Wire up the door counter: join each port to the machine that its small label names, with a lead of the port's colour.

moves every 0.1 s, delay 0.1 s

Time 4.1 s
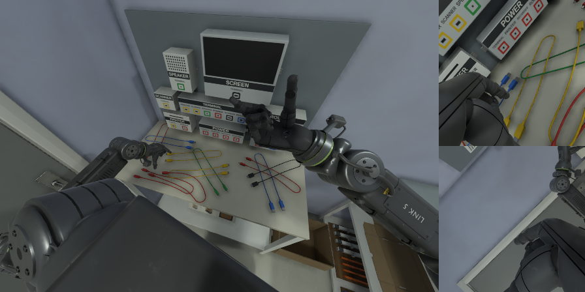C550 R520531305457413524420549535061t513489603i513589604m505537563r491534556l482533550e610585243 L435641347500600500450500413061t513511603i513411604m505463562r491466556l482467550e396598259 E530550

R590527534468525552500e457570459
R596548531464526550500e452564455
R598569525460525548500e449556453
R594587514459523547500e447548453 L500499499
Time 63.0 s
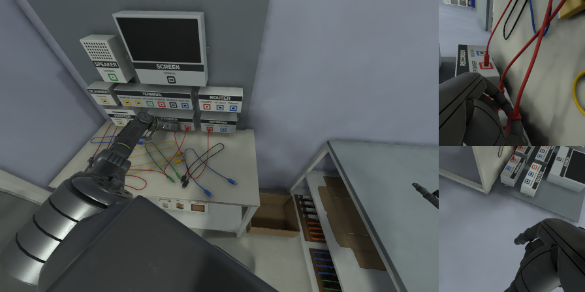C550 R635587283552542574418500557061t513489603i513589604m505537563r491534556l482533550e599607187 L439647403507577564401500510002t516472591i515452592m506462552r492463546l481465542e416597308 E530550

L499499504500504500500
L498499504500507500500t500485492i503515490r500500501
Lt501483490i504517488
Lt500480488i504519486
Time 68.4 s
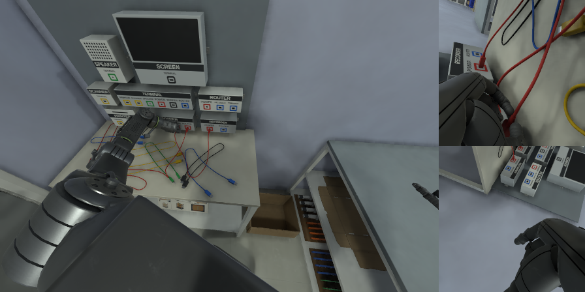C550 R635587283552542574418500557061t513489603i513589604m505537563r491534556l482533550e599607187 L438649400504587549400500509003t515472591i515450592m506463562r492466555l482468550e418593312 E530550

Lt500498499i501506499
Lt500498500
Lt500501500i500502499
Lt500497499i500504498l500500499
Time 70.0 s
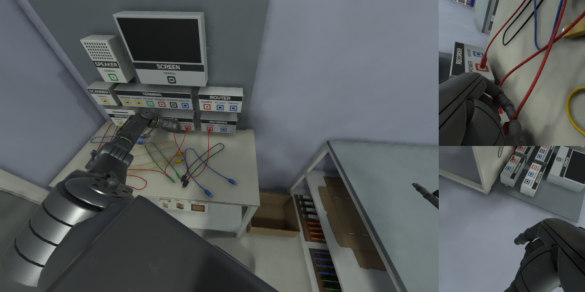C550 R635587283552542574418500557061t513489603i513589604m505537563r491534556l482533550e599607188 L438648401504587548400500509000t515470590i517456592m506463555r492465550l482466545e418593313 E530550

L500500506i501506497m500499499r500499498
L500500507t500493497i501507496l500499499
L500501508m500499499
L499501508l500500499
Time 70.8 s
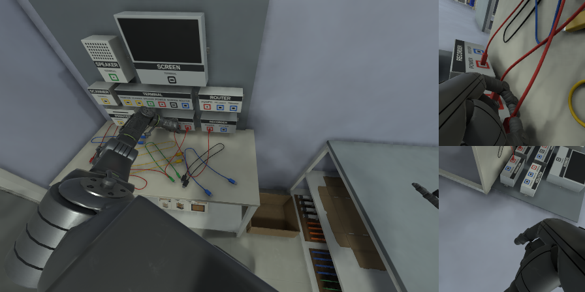C550 R635587283552542575418500557061t513489603i513589604m505537563r491534556l482533550e599607188 L438648403504587549400500509000t518469588i520456592m506462553r492464548l482465543e421592316 E530550

L502500506
L503500507
hold
hold
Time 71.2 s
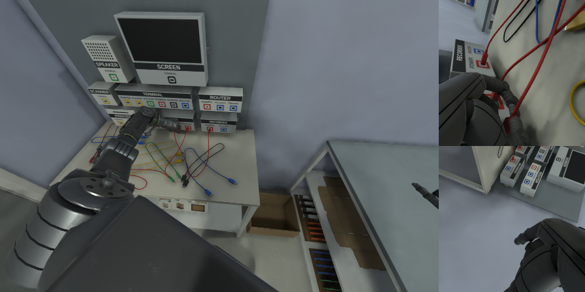C550 R635587283552542575418500557061t513489603i513589604m505537563r491534556l482533550e599607189 L438648404504587549400500509000t519469588i520456592m506462553r492464548l482465543e422592317 E530550

hold
hold
hold
L501499501
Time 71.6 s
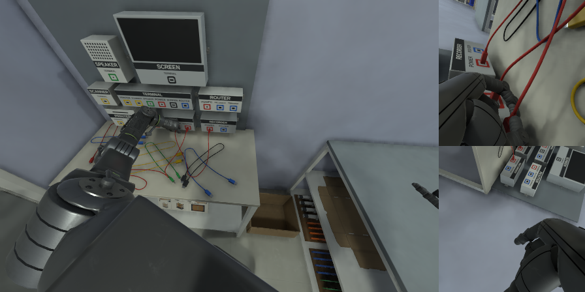C550 R635587283552542575418500557061t513489603i513589604m505537563r491534556l482533550e599607188 L438648404504587549400500509000t519468588i520456592m506462553r492464548l482465543e422592317 E530550

L500499499
L500499498
L500499498
hold
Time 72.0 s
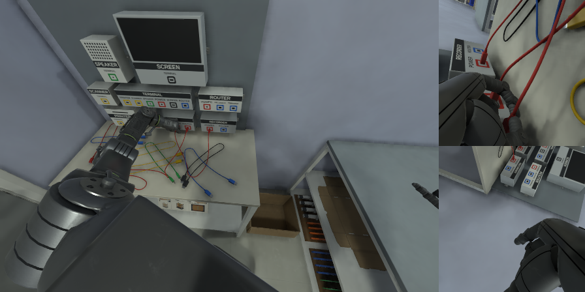C550 R635587283552542574418500557061t513489603i513589604m505537563r491534556l482533550e599607188 L438648403504587549400500509000t517468588i520457592m506462553r492464548l482465543e421592315 E530550

L500498499
hold
hold
hold
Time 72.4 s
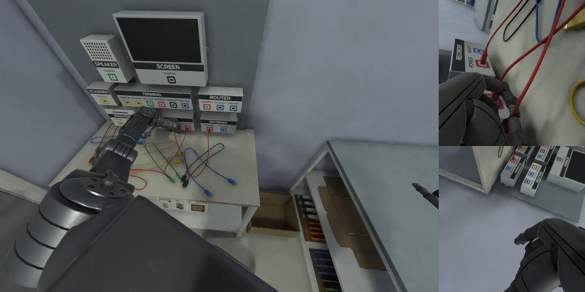C550 R635587283552542574418500557061t513489603i513589604m505537563r491534556l482533550e599607187 L438648403504587549400500509000t517468588i520457592m506462553r492464548l482465543e421592315 E530550

Lt498496500i497506496
Lt498501501i496498498m500501504r500501502l500500501
Lt498507502i496491499m500500505r500501505l500501504
Lt499508502i498489500m500502507r500501504l501502506
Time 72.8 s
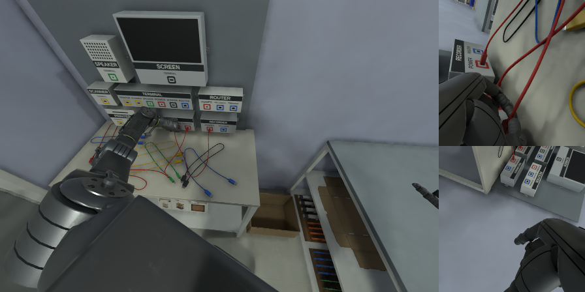C550 R635587283552542574418500557061t513489603i513589604m505537563r491534556l482533550e599607187 L438648403504587549400500509000t516469589i516455592m506463555r492465549l482465543e421593315 E530550

Lt499508501i498489500m500501506
Li498490501r500500502l500501503
Lt499501500i499497500
Li500501500l500500501
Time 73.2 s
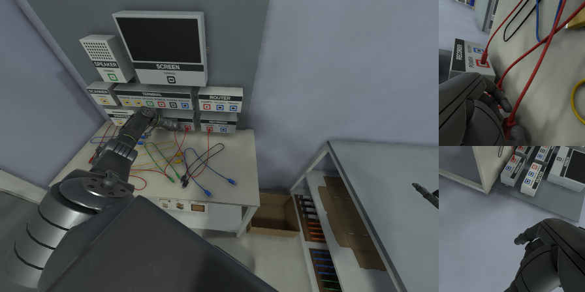C550 R635587283552542574418500557061t513489603i513589604m505537563r491534556l482533550e599607187 L438648403504587549400500509012t515477590i514442592m506464562r492466553l482467549e421592315 E530550

Lr500500502
hold
L499495496
L499487490r500501501
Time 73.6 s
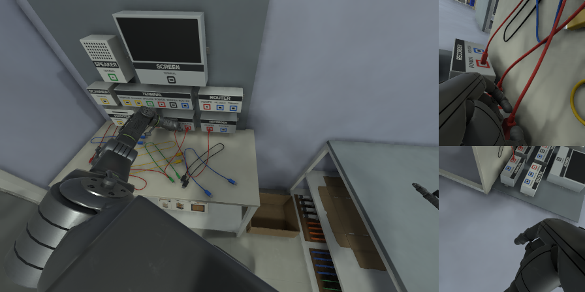C550 R635587283552542574418500557061t513489603i513589604m505537563r491534556l482533550e599607187 L438648403504587549400500509010t514477590i514444591m506464562r492466555l482467550e421592315 E530550

L497479480
L496475468
L496472458501501499500e451489459
L496469450503502499500e449483453
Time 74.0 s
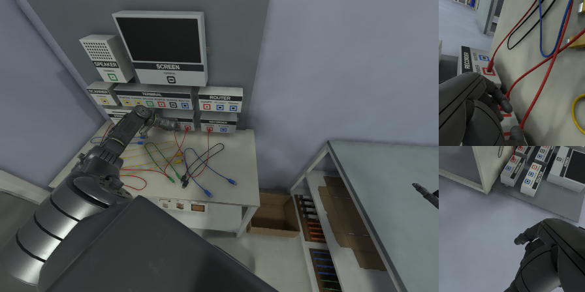C550 R635587283552542574418500557061t513489603i513589604m505537563r491534556l482533550e599607187 L437641395503587549400499508010t514477590i514444591m506464562r492467555l482467550e412592307 E530550

L498464447506504498500
L498461447509505498500
L502459449511506498500
L507458451513506498500
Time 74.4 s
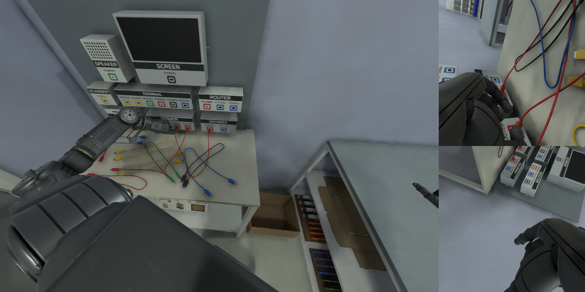C550 R635587283552542574418500557061t513489603i513589604m505537563r491534556l482533550e599607187 L437629378507583556401500512010t514477590i514444591m506464562r492467555l482467550e396587290 E530550

L519460456513506497500
L533465465513505496500
L546472474513505496500
L555477482512505496500e503506496
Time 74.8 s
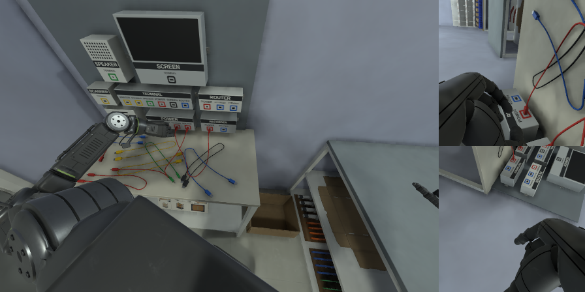C550 R635587283552542574418500557061t513489603i513589604m505537563r491534556l482533550e599607188 L445615364513573567402500519010t514477590i514444591m506464562r492467555l482467550e392590274 E530550

L559481487512506496500e503503506
L561482489511506496500
L561482489512505495500
L561482488511505495500
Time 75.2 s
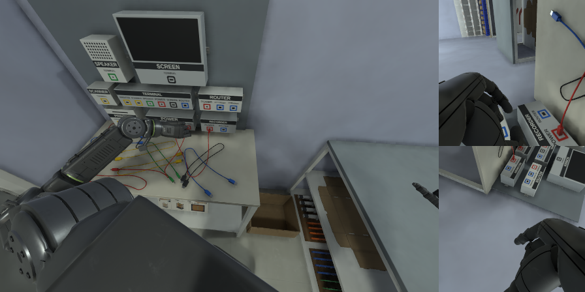C550 R635587283552542574418500557061t513489603i513589604m505537563r491534556l482533550e599607188 L466608360520562575403501525010t514477590i514444591m506464562r492467555l482467550e393591274 E530550

L561481489512505495500
L561481489512505496500
L561482489512505496500e525519529
L561482489511506495500e534527528
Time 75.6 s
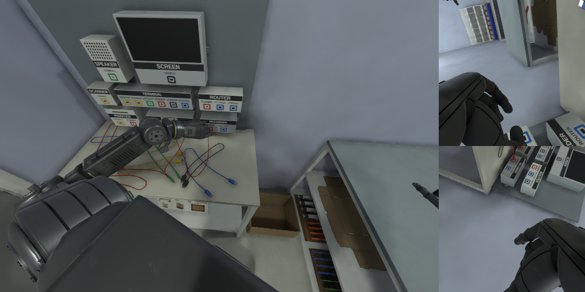C550 R635587283552542574418500557061t513489603i513589604m505537563r491534556l482533550e599607188 L487602356527550582405502530010t514477590i514444591m506464562r492467555l482467550e396593283 E530550

L561482489511506495500e542533526
L561481490511506495500e549534525
L561481490512505496500
L562481489512505496500
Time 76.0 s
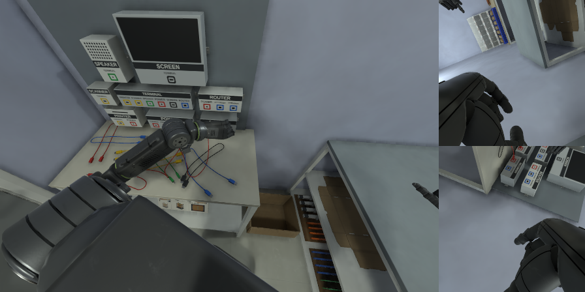C550 R635587283552542574418500557061t513489603i513589604m505537563r491534556l482533550e599607187 L509596353535538586407502537010t514477590i514444591m506464562r492467555l482467550e409604292 E530550

L562482489512505496500
L561482489511505496500
L555484491510505496500e555516512
L546486492509504497500
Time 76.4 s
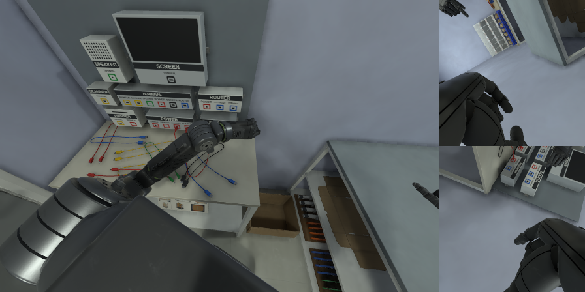C550 R635587283552542574418500557061t513489603i513589604m505537563r491534556l482533550e599607187 L530589350541524588409501542010t514477590i514444591m506464562r492467555l482467550e429613299 E530550

L532490494506503498500
L517494496504502499500
hold
hold
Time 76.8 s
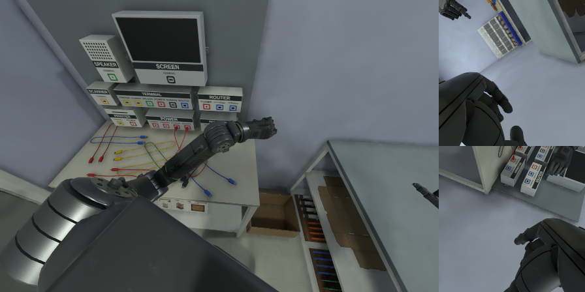C550 R634587283552542574418500557061t513489603i513589604m505537563r491534556l482533550e598607187 L541586348544517588410500545010t514477590i514444591m506464562r492467555l482467550e442616301 E530550

hold
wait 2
L498500500
L498501501
L497501501
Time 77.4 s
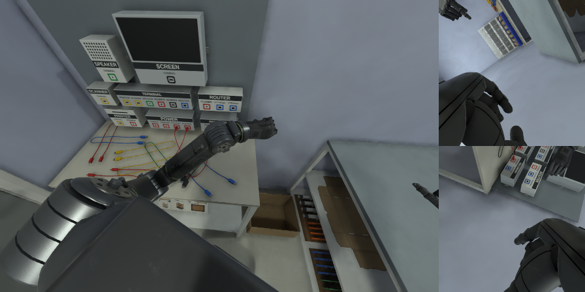C550 R635587283552542574418500557061t513489603i513589604m505537563r491534556l482533550e598607187 L541586348544517588411500545010t514477590i514444591m506464562r492467555l482467550e442616301 E530550

hold
hold
hold
Le503502498
Le513510488
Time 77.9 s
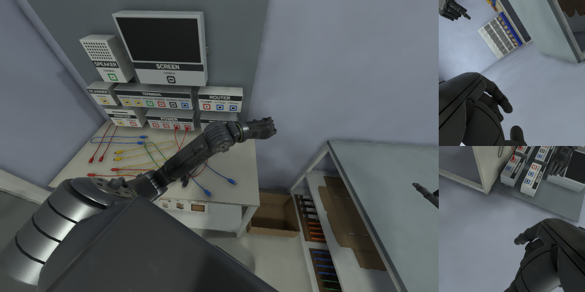C550 R635587283552542574418500557061t513489603i513589604m505537563r491534556l482533550e598607187 L541586348544517588411500545010t514477590i514444591m506464562r492467555l482467550e442616301 E530550

Le526518477
L499499499e536522468
Le542521463
Le546518461
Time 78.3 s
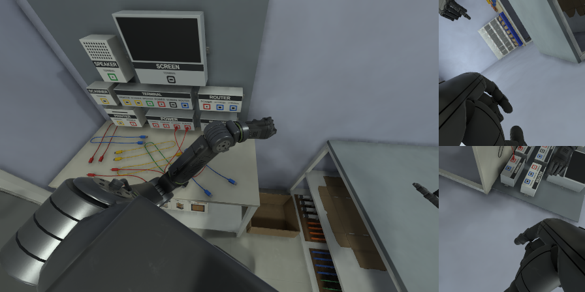C550 R635587283552542574418500557061t513489603i513589604m505537563r491534556l482533550e599607187 L541586348544517588411500545010t514477590i514444591m506464562r492467555l482467550e448621295 E530550

Le549513461
Le540508469
hold
hold
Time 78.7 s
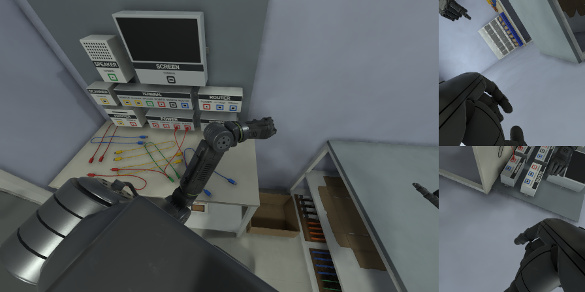C550 R634587283552542574418500557061t513489603i513589604m505537563r491534556l482533550e598607187 L541586348545517588411500545010t514477590i514444591m506464562r492467555l482467550e464626282 E530550

hold
hold
hold
E499500
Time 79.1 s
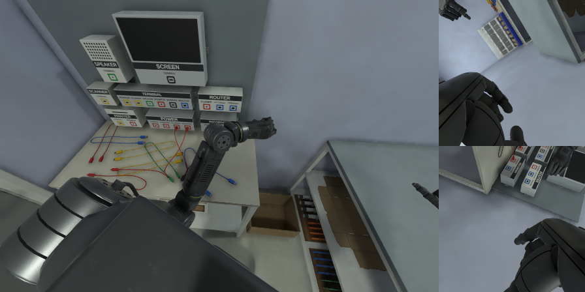C550 R634587283552542574418500557061t513489603i513589604m505537563r491534556l482533550e598607187 L540586348544517588411500545010t514477590i514444591m506464562r492467555l482467550e466626280 E530550

E485501
E457502
E423503
E391505
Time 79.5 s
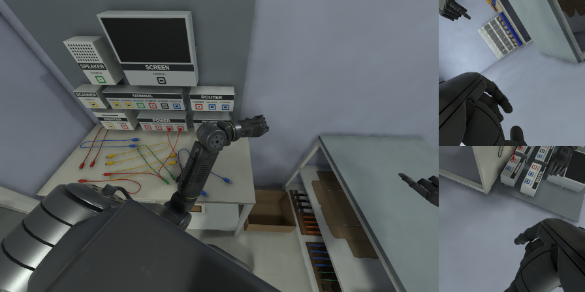C550 R629587295545542579413500549061t513489603i513589604m505537563r491534556l482533550e602607197 L530586352536517592407500536010t514477590i514444591m506464562r492467555l482467550e461626277 E525550

E371506
E365506
E376505
E401504
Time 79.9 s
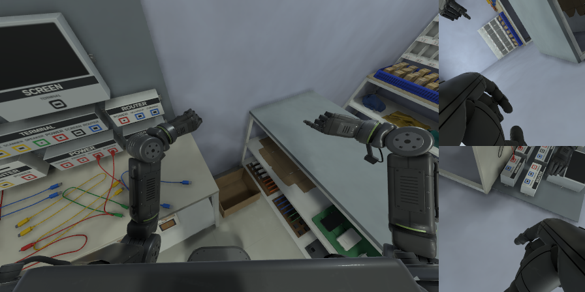C552 R580586351499542591400500499061t513489603i513589604m505537563r491534556l482533550e605607252 L465585350485517597401500485010t514477590i514444591m506464562r492467555l482467550e443626251 E495551

E437503
hold
hold
hold
